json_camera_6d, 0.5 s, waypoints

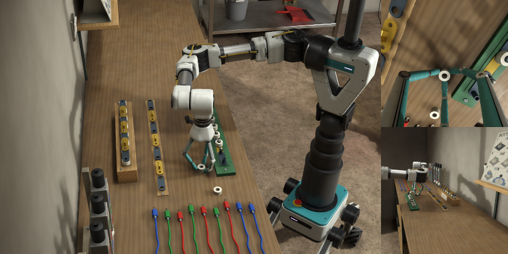R 40 146 1727, 0 79 61, 99 -9 11, 27, tips 0 -20 199, 17 10 200, -17 10 199. Base. Camera 1185, 0 -79 -61
{"arm": {"position": [0.040, 0.146, 1.727], "rotation": [-0.142, -0.607, 0.782, 0.990, -0.087, 0.112], "gripper": 0.027, "thumb": [0.000, -0.020, 0.199], "index": [0.017, 0.010, 0.200], "middle": [-0.017, 0.010, 0.199]}, "base": [0.000, 0.000, 0.000]}

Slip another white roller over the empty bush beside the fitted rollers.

{"arm": {"position": [0.040, 0.146, 1.727], "rotation": [-0.142, -0.606, 0.782, 0.990, -0.087, 0.112], "gripper": 0.008, "thumb": [0.000, -0.009, 0.196], "index": [0.003, 0.001, 0.195], "middle": [-0.004, 0.003, 0.195]}, "base": [0.000, 0.000, 0.000]}
